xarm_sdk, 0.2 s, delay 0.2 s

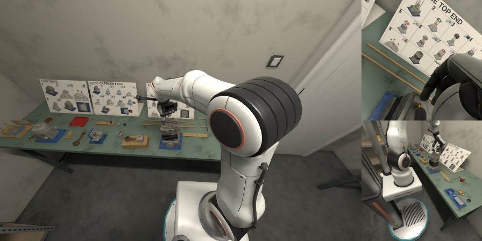R 533 291 1042, -23 -1 -97, 97 -4 -23, 4, tips 24 48 155, 25 86 157, 9 61 105, -14 57 93, -30 56 85. Base. Head 3 49. Camera 19 162 1634, 65 3 -76, 5 -100 0
arm.set_servo_cartesian([532.7, 291.0, 1042.2, -166.9, 0.8, 88.1])
arm.set_gripper_position(28)
arm.move_thumb(24.2, 48.0, 154.9)
arm.move_index(25.2, 86.0, 157.1)
arm.move_middle(9.3, 61.5, 104.7)
arm.move_ring(-14.2, 57.4, 93.4)
arm.move_little(-30.4, 55.5, 84.6)
base.move(0.0, 0.0, 0.0)
head.move(3.0, 49.4)

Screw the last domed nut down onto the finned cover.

arm.set_servo_cartesian([535.3, 290.8, 1041.9, -167.2, 0.0, 116.5])
arm.move_thumb(23.5, 47.3, 154.3)
arm.move_index(25.2, 85.7, 156.9)
arm.move_middle(9.2, 61.7, 104.4)
arm.move_ring(-14.3, 57.3, 93.5)
arm.move_little(-30.0, 55.6, 84.7)
